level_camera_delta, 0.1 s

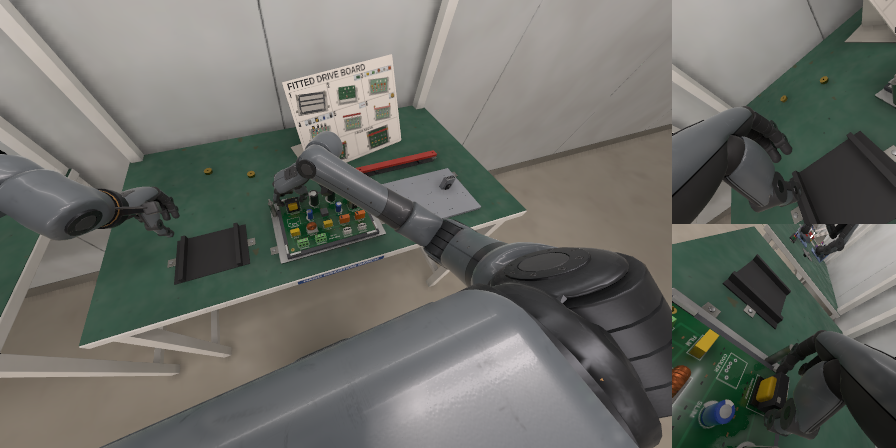R -138 533 446, -5 98 19, -99 -3 -13, 28, tips 16 16 124, 26 76 125, 6 45 63, -14 43 57. L -386 430 291, 0 100 0, 31 0 -95, 35, tips 17 -21 124, 26 -72 125, 6 -72 125, -13 -40 66. Base. Head -21 56. Camera 579, 0 83 56, 100 0 0

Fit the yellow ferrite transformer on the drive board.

R500500500500500500501t500499500i500501500m500498506r500498505 L500500500t500499500i500501500m500501500r500500500 B500500500 E500500
